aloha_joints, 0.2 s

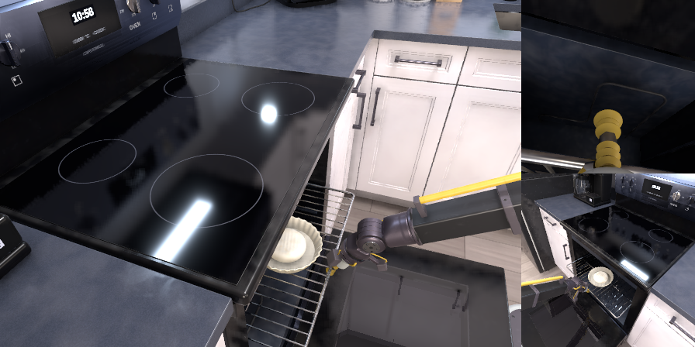R joints -6 58 137 151 -4 -32 -20, 786 74 526, 45 1 -89, -43 88 -20, 40. Torso joints 602. Camera 690 705 1360, 32 -72 -62, -92 -38 -4
[-0.109, 1.019, 0.137, 0.151, -0.065, -0.557, -0.341, 1.00, 0.602]

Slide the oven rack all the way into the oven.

[-0.102, 1.047, 0.155, 0.169, -0.056, -0.587, -0.356, 1.00, 0.602]
